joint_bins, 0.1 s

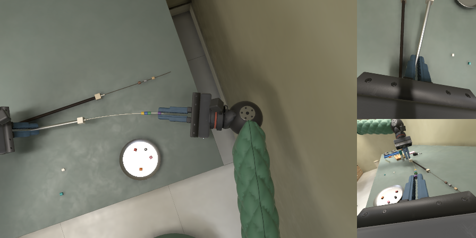R joints 26 -10 -15 50 86 -82 78, 757 220 852, -19 98 -7, 98 19 0, 7. L joints -1 53 -14 89 80 -63 -68, 632 546 824, 20 -45 -87, -91 -41 0, 7. Torso joints 930. Camera 688 167 1677, 8 1 -100, 25 -97 1

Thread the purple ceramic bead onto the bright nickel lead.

130 127 127 124 128 126 126 10 128 128 128 128 128 128 128 0 128
